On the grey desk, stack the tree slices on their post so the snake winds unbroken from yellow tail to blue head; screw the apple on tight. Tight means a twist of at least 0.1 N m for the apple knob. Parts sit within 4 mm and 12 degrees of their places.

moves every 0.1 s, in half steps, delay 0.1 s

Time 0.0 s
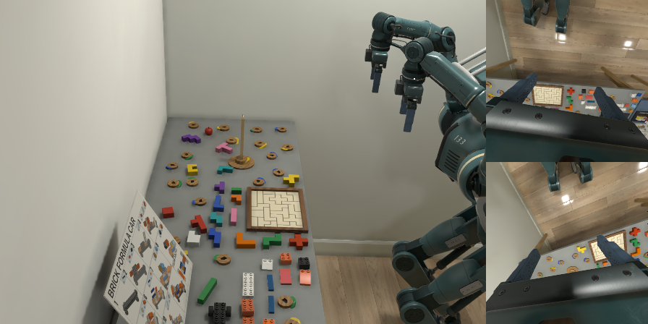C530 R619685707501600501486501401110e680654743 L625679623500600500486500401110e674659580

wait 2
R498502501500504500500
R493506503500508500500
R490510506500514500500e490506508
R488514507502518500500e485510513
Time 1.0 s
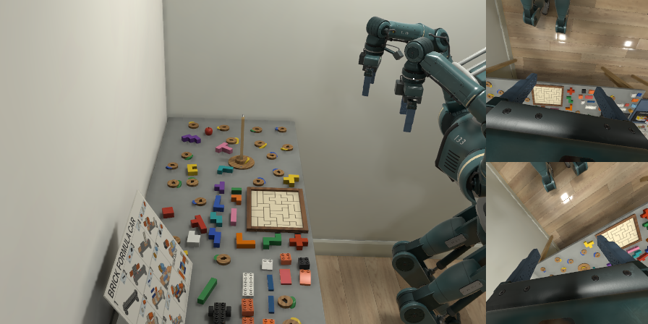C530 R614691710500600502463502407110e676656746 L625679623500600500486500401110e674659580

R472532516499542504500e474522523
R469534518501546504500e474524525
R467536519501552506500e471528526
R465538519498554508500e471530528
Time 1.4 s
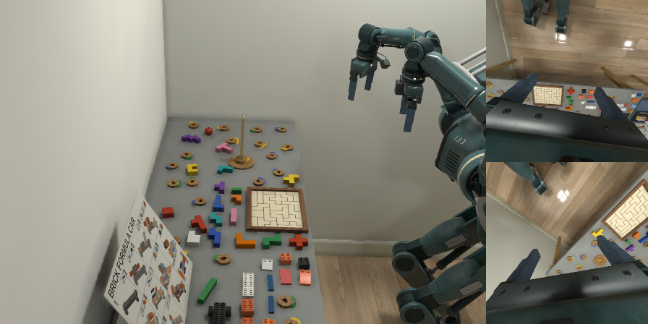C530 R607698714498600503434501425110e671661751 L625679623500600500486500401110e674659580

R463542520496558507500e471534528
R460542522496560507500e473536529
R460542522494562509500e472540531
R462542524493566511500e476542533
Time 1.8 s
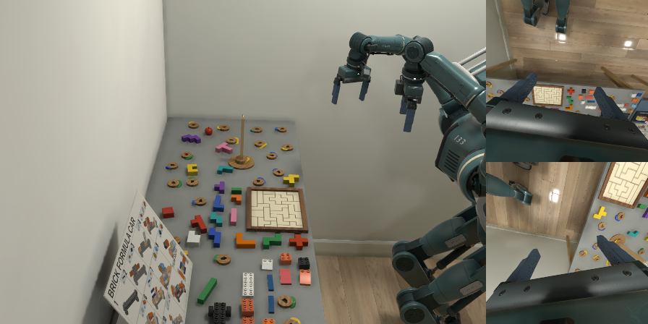C530 R599707718493600503408495461110e664668757 L625679623500600500486500401110e674659580

R461542526491568510500e478544534
R461544528489568512500e478546534
R461544528489568512500e480546532
R463540528487570511500e483546529
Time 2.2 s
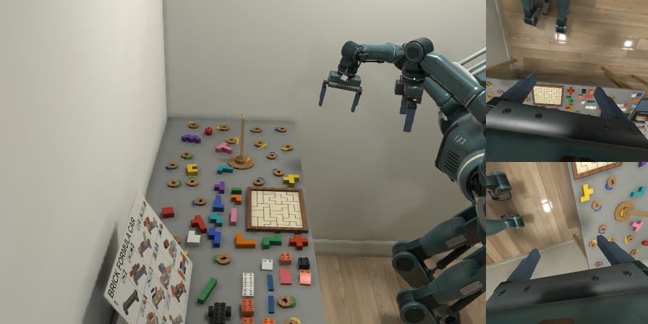C530 R591716724485599502402485511110e659678764 L625679623500600500486500401110e674659580

R462540530487570513500e487548530
R464538531485568513500e489548528
R466536533483568512500e491546529
R470534534483564512500e494544527
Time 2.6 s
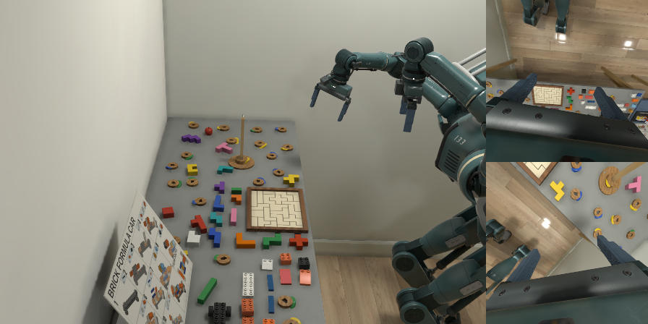C530 R582725731477597501423481561110e656689771 L625679623500600500486500401110e674659580

R472532533485562513500e497542524
R474530533485560513500e497540522
R476526533483556512500e501538523
R478524532483550510500e502534519
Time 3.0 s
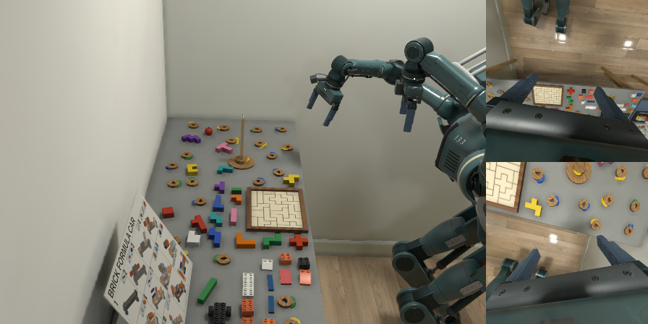C530 R576732738468595503461484591110e655698776 L625679623500600500486500401110e674659580

R481522530485546511500e502532517
R484518527486542509500e503528515
R488516524488536507500e505524513
R491514522490532508500e504520511
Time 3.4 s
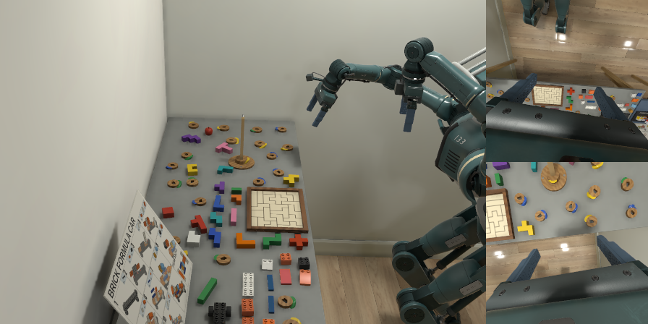C530 R572736745462592504494493600110e655705780 L625679623500600500486500401110e674659580

R492510519492526506500e504518509
R493508515493520504500
R496506509495512503500
R499504506498506501500
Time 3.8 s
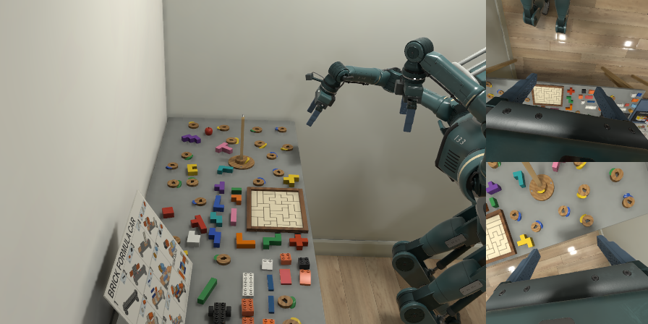C530 R571739748459591506513499599110e656709782 L625679623500600500486500401110e674659580

hold
hold
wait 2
L495504495502494500500
L490508490503486503500
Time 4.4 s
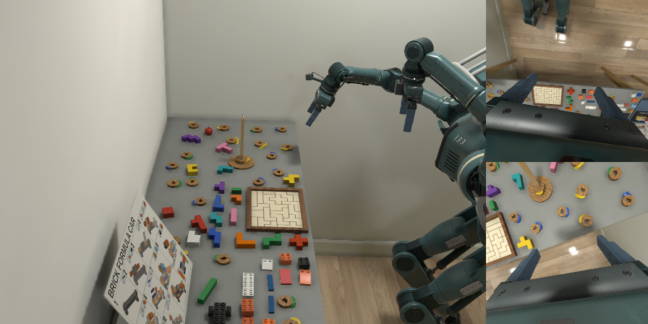C530 R571739749458591506514500599110e656709782 L625679623500600500486500401110e674659580

L484512482505478505500e497514479
L477518474507470506500e494522472
L470524469511462507500e494526466
L465530463513454507500e495530460
